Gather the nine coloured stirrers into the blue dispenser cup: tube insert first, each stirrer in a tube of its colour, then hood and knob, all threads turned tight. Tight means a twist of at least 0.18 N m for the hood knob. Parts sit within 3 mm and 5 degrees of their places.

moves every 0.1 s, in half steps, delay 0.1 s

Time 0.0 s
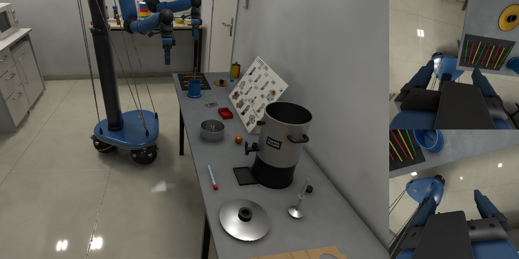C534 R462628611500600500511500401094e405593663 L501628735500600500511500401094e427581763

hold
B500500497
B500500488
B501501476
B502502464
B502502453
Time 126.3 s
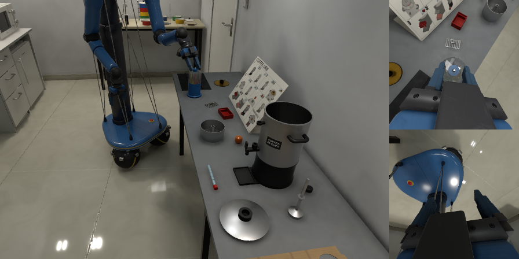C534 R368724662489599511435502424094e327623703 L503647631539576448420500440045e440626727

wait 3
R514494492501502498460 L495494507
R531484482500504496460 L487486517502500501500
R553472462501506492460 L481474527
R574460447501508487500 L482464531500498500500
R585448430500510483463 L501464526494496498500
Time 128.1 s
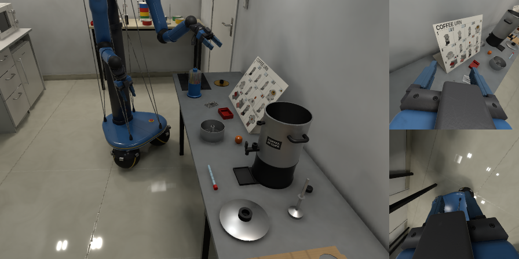C534 R403684603530595499427523436052e356634677 L539612649572541444441495420085e447626732

R464440409483504487500 L527474514493494491500
R450440412483504489500 L512488509
R437440414482502491500 L503496503498498499500
R425444422482502491500
R415444427481502493500
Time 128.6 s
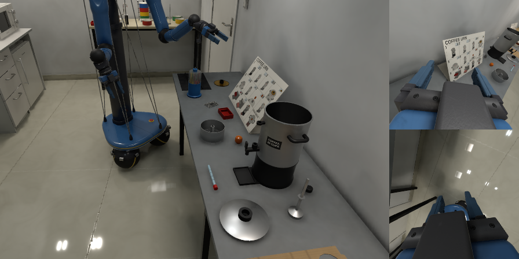C534 R390669581539591485428520434052e359634666 L543609651576536445443495418094e448626732

R404444433480502497500
R394446440479500498500
R386446450479500498500
R382448457478500500500
R384452466480500503500
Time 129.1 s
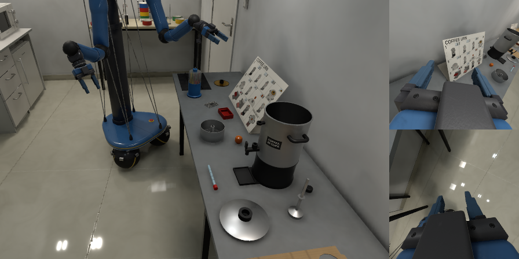C534 R361653564543585468428511432052e353633654 L543609651576536445443495418094e448626732

R396458475481500504500
R422470485487500501500
R452482492493500502500
R480492497
hold
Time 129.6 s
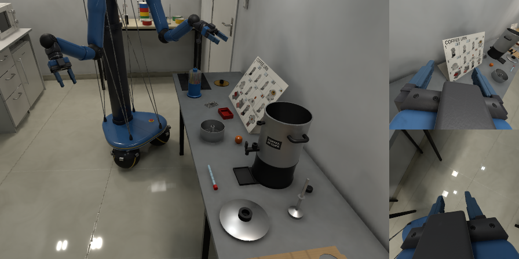C534 R340645559542581458428501430052e347631649 L542609651576536445443495418094e448626732

hold
hold
hold
B500497502
B501493505
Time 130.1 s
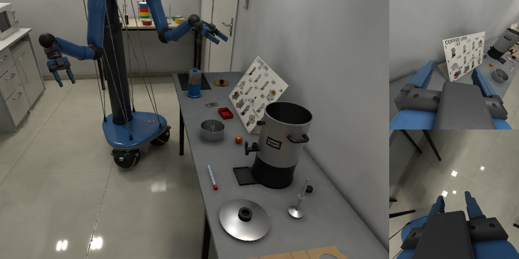C534 R340645559541581458428501430052e347631649 L543609651576536445443495418094e448626732

R498500499 B503488509
B504482512
B504477515
B505472518
B507468522
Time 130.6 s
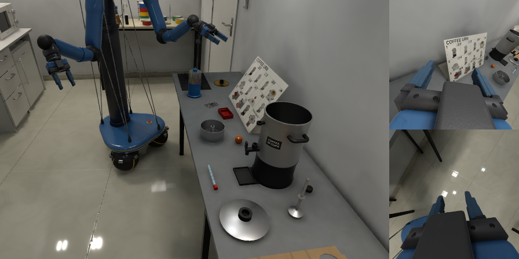C534 R344645548543581460432501427052e347631638 L542609650578536449447495415094e443626726

B508464525
B508460528
B509456531
B510453534
B511449535
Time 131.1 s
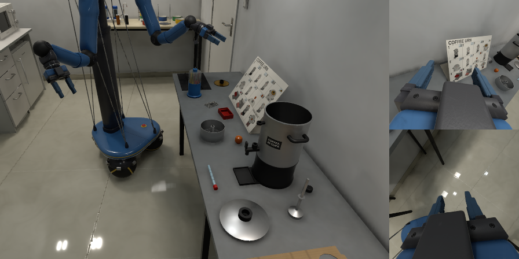C534 R357645521548581466441501419052e349631614 L541609647584536460459495409094e434626712

B512446537
R501500498 B512443539
B513441541
B514439543
L500500500 B514438544
